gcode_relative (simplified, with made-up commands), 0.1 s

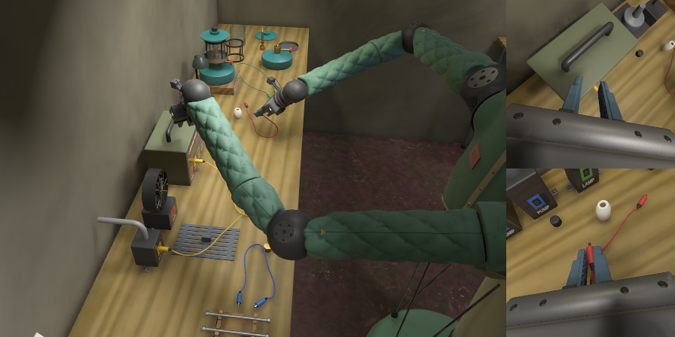R 757 -633 89, 68 -27 -68, -36 -93 0, 12. L 968 -308 245, 34 -48 -81, -81 -58 0, 26. Base. Camera 604 817 1037, 9 -75 -65, -99 -12 0

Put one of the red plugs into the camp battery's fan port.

T1 G91 G1 X-3.4 Y24.5 Z1.1 A0.2 B1.1 C1.1 S0.2
